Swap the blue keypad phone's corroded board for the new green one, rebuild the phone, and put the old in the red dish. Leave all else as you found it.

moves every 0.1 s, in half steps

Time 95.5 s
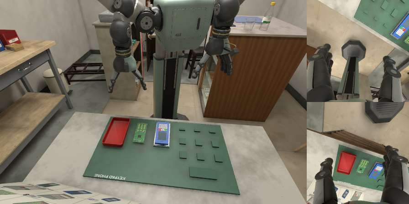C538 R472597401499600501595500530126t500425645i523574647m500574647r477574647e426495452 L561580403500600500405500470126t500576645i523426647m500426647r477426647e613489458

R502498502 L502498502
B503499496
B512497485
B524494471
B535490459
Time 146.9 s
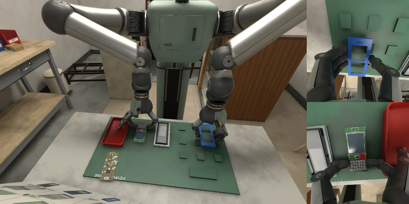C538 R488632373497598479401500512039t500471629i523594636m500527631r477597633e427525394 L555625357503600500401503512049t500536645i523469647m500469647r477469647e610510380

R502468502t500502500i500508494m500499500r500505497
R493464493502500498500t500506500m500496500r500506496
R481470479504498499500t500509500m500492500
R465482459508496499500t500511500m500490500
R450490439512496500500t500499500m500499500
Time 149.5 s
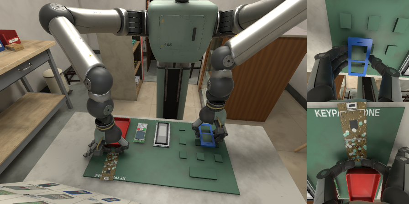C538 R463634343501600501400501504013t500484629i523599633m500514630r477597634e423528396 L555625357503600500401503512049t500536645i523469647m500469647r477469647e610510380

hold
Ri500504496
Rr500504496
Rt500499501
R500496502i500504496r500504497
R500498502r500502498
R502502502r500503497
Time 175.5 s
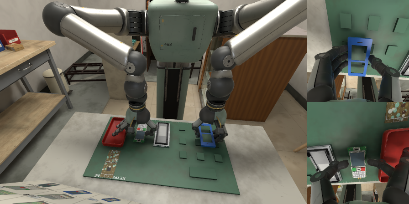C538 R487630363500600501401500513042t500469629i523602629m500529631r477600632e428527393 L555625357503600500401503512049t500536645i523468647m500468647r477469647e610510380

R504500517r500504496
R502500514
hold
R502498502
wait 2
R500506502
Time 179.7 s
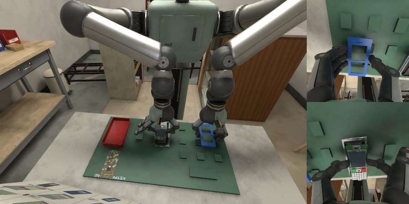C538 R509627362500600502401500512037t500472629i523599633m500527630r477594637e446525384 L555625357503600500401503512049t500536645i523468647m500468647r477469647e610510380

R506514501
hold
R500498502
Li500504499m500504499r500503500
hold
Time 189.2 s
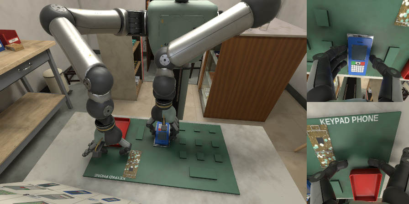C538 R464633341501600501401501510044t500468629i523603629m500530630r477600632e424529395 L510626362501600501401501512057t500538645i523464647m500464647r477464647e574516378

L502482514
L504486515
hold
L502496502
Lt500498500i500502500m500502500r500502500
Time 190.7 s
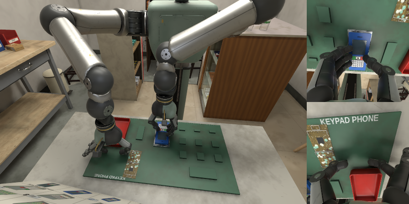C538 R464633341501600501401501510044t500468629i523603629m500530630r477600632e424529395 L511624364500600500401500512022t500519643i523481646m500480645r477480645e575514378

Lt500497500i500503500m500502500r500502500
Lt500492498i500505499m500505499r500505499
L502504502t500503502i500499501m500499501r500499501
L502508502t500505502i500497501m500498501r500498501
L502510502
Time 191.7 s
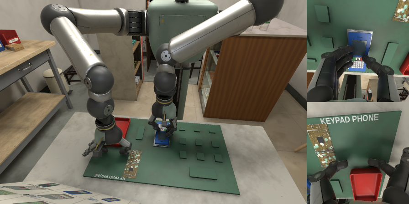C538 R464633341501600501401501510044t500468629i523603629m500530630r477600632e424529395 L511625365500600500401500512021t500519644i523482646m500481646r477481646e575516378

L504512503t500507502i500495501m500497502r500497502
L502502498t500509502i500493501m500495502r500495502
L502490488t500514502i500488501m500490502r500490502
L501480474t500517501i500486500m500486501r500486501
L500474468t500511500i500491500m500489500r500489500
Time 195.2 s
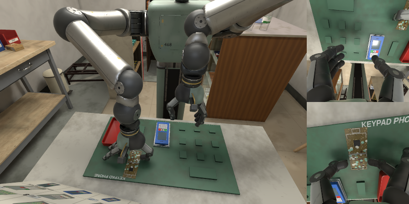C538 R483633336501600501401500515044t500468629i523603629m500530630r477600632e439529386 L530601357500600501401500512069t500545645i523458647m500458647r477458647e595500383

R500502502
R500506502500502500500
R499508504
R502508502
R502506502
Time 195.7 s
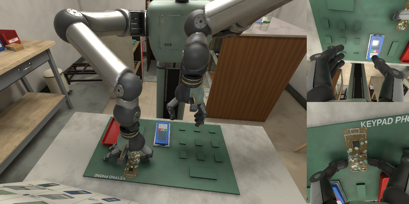C538 R483635336501600501401501516044t500468629i523603629m500530630r477600632e438531386 L530601357500600501401500512069t500545645i523458647m500458647r477458647e595500383

R502506502
Rr500505495
Rt500505500m500497501r500502498
Rm500496501r500502498
hold
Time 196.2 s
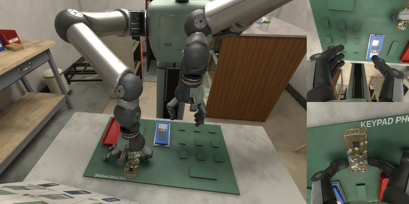C538 R483635336500600501401500516040t500471629i523603629m500529630r477600632e439531386 L530601357500600501401500512069t500545645i523458647m500458647r477458647e595500383

Rt500499500m500500501
Rt500501499i500497502m500497499r500501499
Ri500494505r500499501
Rr500498502
Ri500495504m500497500r500497503
Ri500494505r500496503
Ri500494505
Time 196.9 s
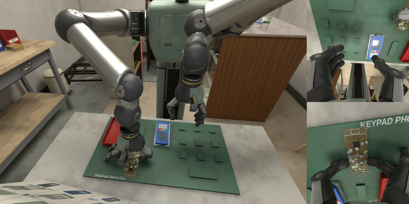C538 R483635336500600501401499516039t500472628i523599632m500528630r477599632e439531386 L530601357500600501401500512069t500545645i523458647m500458647r477458647e595500383

Rt500502500i500494505r500496503
R504500503i500494505r500494505
R504498503
R504494503
R504492503i500496503m500497499r500497502
R503482504
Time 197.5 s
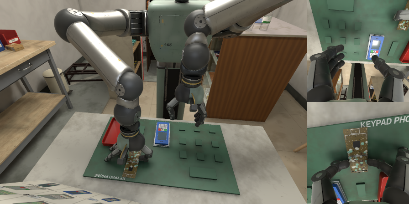C538 R483634336500600501401500516038t500472629i523595635m500528630r477595636e439530386 L530601357500600501401500512069t500545645i523458647m500458647r477458647e595500383

R501466504 L502498502
R496460512t500502499i500498502
R487464524
R476474545500498500500
R463486566i500501499r500504497e449484534
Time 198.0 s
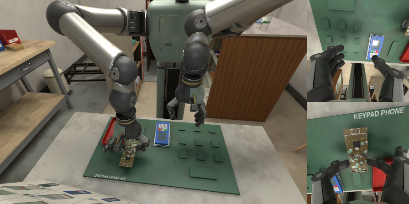C538 R479626343501600501401500515038t500472629i523593637m500528630r477591639e433525390 L530601357500600501401500512069t500545645i523458647m500458647r477458647e595500383

R455496579500498500500
R455498581
R455498583502498500500i500499501
R455498581
R458498577502498500500
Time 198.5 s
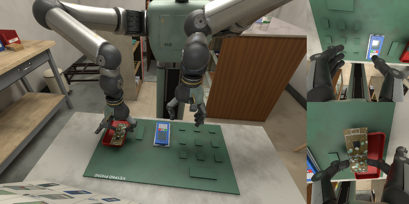C538 R467626365501600501401501513038t500472629i523593637m500528630r477592638e414525404 L530601357500600501401500512069t500545645i523458647m500458647r477458647e595500383

R465498564500498500500i500501499
R478498547
R491498521
hold
hold
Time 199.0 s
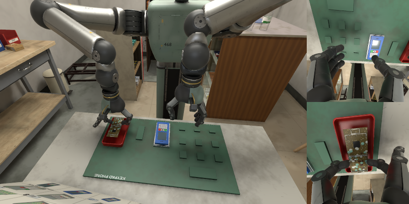C538 R462626373501600501401501512038t500472629i523592638m500528630r477592638e407526412 L530601357500600501401500512069t500545645i523458647m500458647r477458647e595500383

hold
R502506502514498500500
R504514501526498499500
R504520497527500497500
R504520499523500497500e528504467
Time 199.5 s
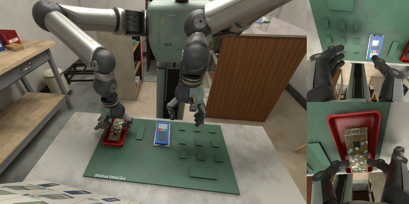C538 R463629373502598518401500512038t500472629i523591638m500528630r477592638e412527406 L530601357500600501401500512069t500545645i523458647m500458647r477458647e595500383

R502510502
hold
hold
hold
Rt500502500i500503498r500502498
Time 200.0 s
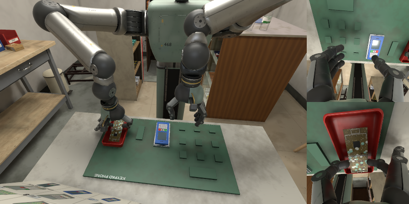C538 R463630373503598520401500512038t500472629i523591638m500528630r477592638e414527404 L530601357500600500401500512069t500545645i523458647m500458647r477458647e595500383

Rt500501500i500501499m500499500r500501499
Rt500499500i500499500m500501500r500501500
Ri500499501
R502498502t500498500i500498502m500502500
Rt500495500i500503498m500504500r500505496
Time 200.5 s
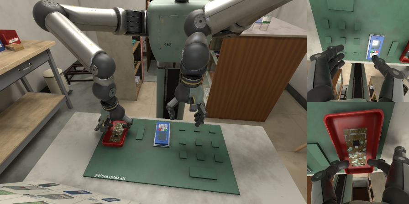C538 R463630373503598520401500512041t500471629i523591638m500529630r477592638e414527404 L530601357500600501401500512069t500545645i523458647m500458647r477458647e595500383

Ri500507494m500503500r500507494
Ri500509493r500508494
Rr500506495
Ri500507494
hold
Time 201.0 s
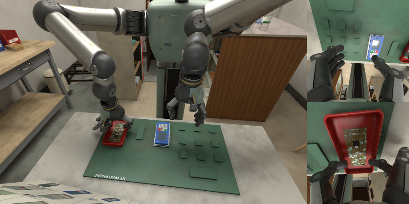C538 R463630373503598520401500512046t500467629i523599632m500532630r477599633e414527404 L530601357500600501401500512069t500545645i523458647m500458647r477458647e595500383

Rr500502498
Rr500504497
Rt500498501i500503497
Rr500503497
R502496502i500504497r500501499
R502480502
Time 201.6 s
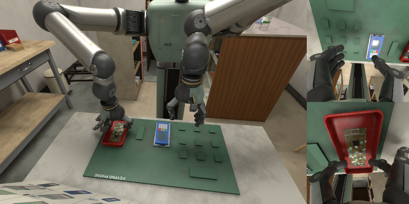C538 R463630373503598520401500512047t500467629i523598633m500532630r477601631e414527405 L530601357500600501401500512069t500545645i523458647m500458647r477458647e595500383

R502464502i500503497
R501456508494500501500t500501500i500502498r500501499
R500456514488500502500
R499458520479500503500
R497460524473500503500t500498502i500501499m500502503
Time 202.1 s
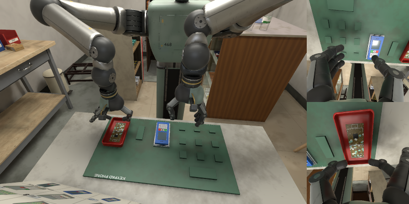C538 R462620375501599511401500512047t500467629i523602630m500532630r477602630e409522411 L530601357500600501401500512069t500545645i523458647m500458647r477458647e595500383

R492454527479500503500t500494507m500506508e472478547
R488444527490500503500t500491511m500506510e482462544
R487444524t500491512m500505510e489462539
R489452521m500506508e488480531
R494470511t500498504
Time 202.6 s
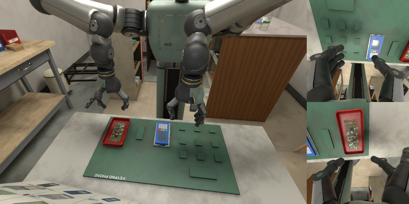C538 R459607381500600501401500512067t500456643i523602629m500541644r477602629e404515423 L530601357500600501401500512069t500545645i523458647m500458647r477458647e595500383

Rt500499501m500502502
Rt500501499
Rt500501499
hold
hold
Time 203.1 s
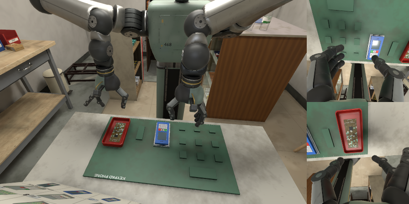C538 R459606381500600502401500512070t500455644i523602629m500543645r477602629e403515424 L530601357500600501401500512069t500545645i523458647m500458647r477458647e595500383

hold
hold
R502498502
hold
hold
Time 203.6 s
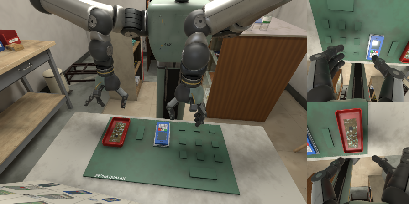C538 R459606381500600502401500512070t500456643i523602629m500543645r477602629e403515424 L530601357500600501401500512069t500545645i523458647m500458647r477458647e595500383

hold
hold
hold
hold
hold
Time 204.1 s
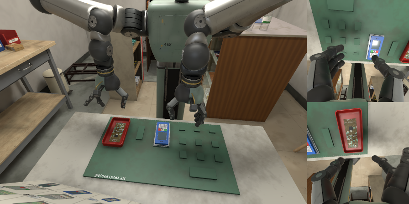C538 R459605381500600502401500512070t500456643i523602629m500543645r477602629e403515424 L530601357500600501401500512069t500545645i523458647m500458647r477458647e595500383

done
